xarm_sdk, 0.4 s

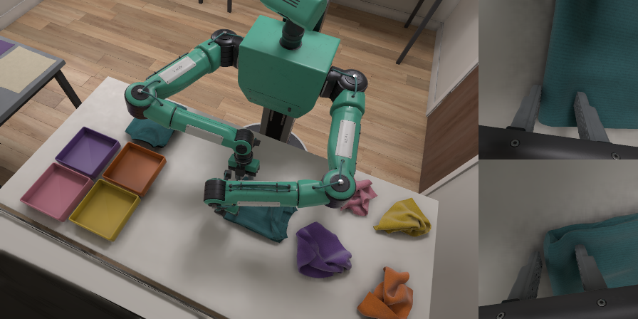R 457 16 23, 24 18 -95, -4 98 18, 41. L 586 15 25, -17 19 -97, 4 98 18, 40. Base. Camera 931 157 1049, -47 -17 -86, -40 91 4
right.set_servo_cartesian([456.9, 15.6, 22.6, 169.4, 13.9, 179.5])
right.set_gripper_position(313)
left.set_servo_cartesian([586.1, 15.2, 24.9, 169.2, -10.1, 179.8])
left.set_gripper_position(308)
base.move(0.0, 0.0, 0.0)

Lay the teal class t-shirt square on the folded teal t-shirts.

right.set_servo_cartesian([456.6, 15.2, 15.9, 169.4, 13.9, 179.5])
left.set_servo_cartesian([586.5, 15.3, 18.1, 169.2, -10.0, 179.8])
base.move(0.1, -0.1, 0.0)
